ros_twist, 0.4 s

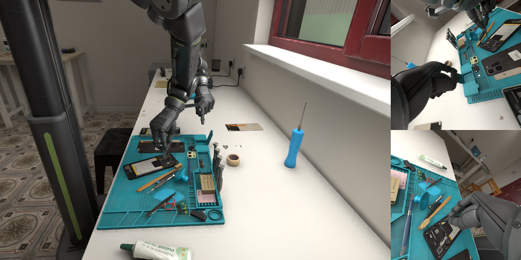R 260 -292 833, -5 0 -100, -78 -63 4, 0, tips 14 33 104, 20 44 105, 5 47 105, -9 35 50, -18 34 46. L 421 -119 842, -6 0 -100, -13 99 1, 0, tips 28 -65 79, 24 -89 104, 5 -33 54, -8 -32 49, -18 -31 46. Base. Camera 189 -866 1180, 24 86 -45, 96 -26 2

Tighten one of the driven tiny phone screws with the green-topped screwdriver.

right_twist: {linear: {x: 0.001, y: 0.000, z: -0.001}, angular: {x: 0.02, y: -0.03, z: 0.00}}
right_gripper: {position: 0.000}
right_thumb: {thumb_x: 0.000, thumb_y: 0.000, thumb_z: 0.000}
right_index: {index_x: 0.000, index_y: 0.000, index_z: 0.000}
right_middle: {middle_x: 0.000, middle_y: 0.000, middle_z: 0.000}
right_ring: {ring_x: 0.000, ring_y: 0.000, ring_z: 0.000}
right_little: {little_x: 0.000, little_y: 0.000, little_z: 0.000}
left_twist: {linear: {x: 0.000, y: 0.000, z: 0.000}, angular: {x: 0.00, y: 0.00, z: 0.00}}
left_gripper: {position: 0.000}
left_thumb: {thumb_x: 0.000, thumb_y: 0.000, thumb_z: 0.000}
left_index: {index_x: 0.000, index_y: 0.000, index_z: 0.000}
left_middle: {middle_x: 0.000, middle_y: 0.000, middle_z: 0.000}
left_ring: {ring_x: 0.000, ring_y: 0.000, ring_z: 0.000}
left_little: {little_x: 0.000, little_y: 0.000, little_z: 0.000}
cmd_vel: {linear: {x: 0.000, y: 0.000}, angular: {z: 0.000}}
